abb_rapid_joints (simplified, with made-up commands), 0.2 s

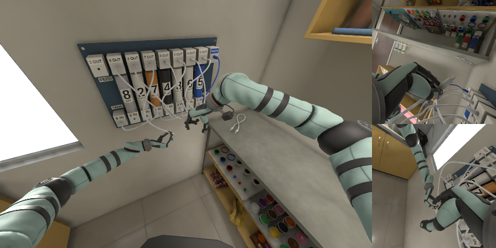R joints 80 44 -56 97 118 -79 13, 455 -5 1179, -1 1 -100, 21 98 0, 31, tips 13 9 104, 13 69 105, 5 36 62. L joints 38 44 -50 74 -21 43 -61, 575 129 1025, 84 -48 25, 40 86 31, 3, tips 12 -28 105, 17 -45 105, 3 -42 105. Torso joints 360. Base. Head 4 38. Camera 94 8 1501, 77 5 -64, 7 -100 0
T_ROB_R: MoveAbsJ [80.0,43.6,-56.1,97.0,118.3,-78.9,12.7], v10, fine, tool0;
T_ROB_R: g_MoveTo 31.0;
T_ROB_R: Set_thumb [12.8,9.1,104.2];
T_ROB_R: Set_index [12.6,69.1,105.2];
T_ROB_R: Set_middle [5.3,36.3,61.9];
T_ROB_L: MoveAbsJ [37.7,43.7,-49.9,74.0,-21.4,43.3,-60.8], v10, fine, tool0;
T_ROB_L: g_MoveTo 2.9;
T_ROB_L: Set_thumb [12.2,-28.0,104.5];
T_ROB_L: Set_index [17.1,-45.5,105.0];
T_ROB_L: Set_middle [2.7,-41.6,105.3];
Set_torso [359.9];
Set_base [0.0,0.0,0.0];
Set_head [4.0,37.9];

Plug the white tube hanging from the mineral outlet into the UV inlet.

T_ROB_R: MoveAbsJ [80.0,43.6,-56.1,96.9,118.3,-79.0,12.7], v10, fine, tool0;
T_ROB_R: g_MoveTo 31.5;
T_ROB_R: Set_thumb [12.8,8.9,104.9];
T_ROB_R: Set_index [13.2,69.4,105.3];
T_ROB_R: Set_middle [5.3,36.3,61.2];
T_ROB_L: MoveAbsJ [30.0,42.4,-41.7,77.3,-22.7,41.5,-74.2], v200, fine, tool0;
T_ROB_L: g_MoveTo 0.0;
T_ROB_L: Set_thumb [13.8,-36.4,102.1];
T_ROB_L: Set_index [16.9,-40.7,103.3];
T_ROB_L: Set_middle [3.2,-38.2,103.7];
Set_base [0.0,0.1,0.0];
